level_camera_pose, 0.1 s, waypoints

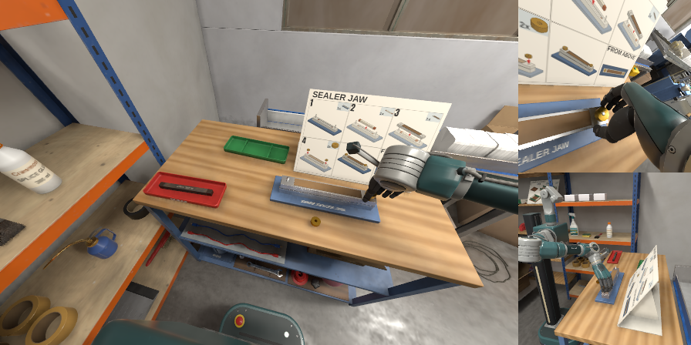R 342 440 302, -1 100 0, 79 1 61, 40, tips 15 18 124, 22 74 125, 4 74 125, -13 74 122, -27 76 110. Base. Camera 520, 0 75 66, 100 0 0
R585610325499600500579501561040t500500500i500500500m500500500r500500500l500500500 B500500500

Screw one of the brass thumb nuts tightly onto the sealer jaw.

R585610325500600500540500592039t500501500l500501500
